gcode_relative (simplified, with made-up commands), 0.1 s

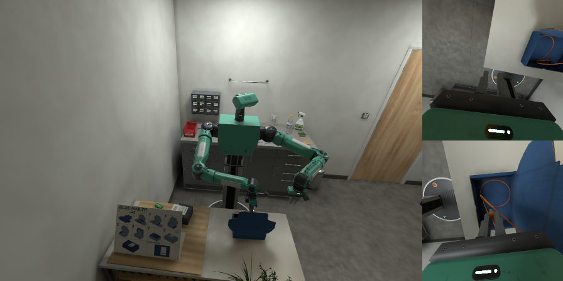R 557 115 1064, 6 8 -100, 99 14 7, 10. L 523 384 1141, -9 0 -100, 5 -100 0, 20. Base. Camera 1514 -88 2122, -87 -8 -49, -10 99 2

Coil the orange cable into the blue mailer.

T1 G91 G1 X-7.5 Y0.3 Z-17.1 A0.0 B0.6 C1.6 S0.0
